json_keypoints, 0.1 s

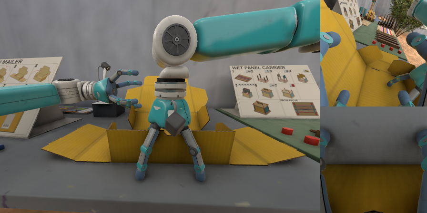R 379 -19 11, 2 1 -100, 72 69 2, 126, tips 0 -73 123, 73 0 123, 0 73 124, -74 0 123. L 527 76 140, 5 -100 0, -42 -2 91, 105, tips 0 59 123, 60 0 123, 0 -59 123, -60 0 123. Base. Head 0 12. Camera 171 0 162, 98 0 -21, 0 -100 0
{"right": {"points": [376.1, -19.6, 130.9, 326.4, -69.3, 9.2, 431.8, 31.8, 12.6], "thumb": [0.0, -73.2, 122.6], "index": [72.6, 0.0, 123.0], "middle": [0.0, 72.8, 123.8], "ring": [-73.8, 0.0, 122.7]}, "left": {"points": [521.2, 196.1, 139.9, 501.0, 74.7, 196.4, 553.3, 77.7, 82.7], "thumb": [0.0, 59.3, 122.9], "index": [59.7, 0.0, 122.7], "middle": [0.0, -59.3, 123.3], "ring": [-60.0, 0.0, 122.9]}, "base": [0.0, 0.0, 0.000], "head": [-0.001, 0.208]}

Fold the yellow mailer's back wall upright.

{"right": {"points": [380.3, -21.2, 121.7, 330.5, -68.0, 1.4, 429.8, 27.3, 2.0], "thumb": [0.0, -71.2, 124.0], "index": [71.7, 0.0, 123.6], "middle": [0.0, 70.3, 124.6], "ring": [-67.0, 0.0, 125.2]}, "left": {"points": [498.9, 196.9, 137.0, 470.1, 76.3, 191.6, 531.4, 77.4, 82.1], "thumb": [0.0, 59.4, 122.6], "index": [59.8, 0.0, 122.6], "middle": [0.0, -59.8, 122.9], "ring": [-60.1, 0.0, 123.0]}}
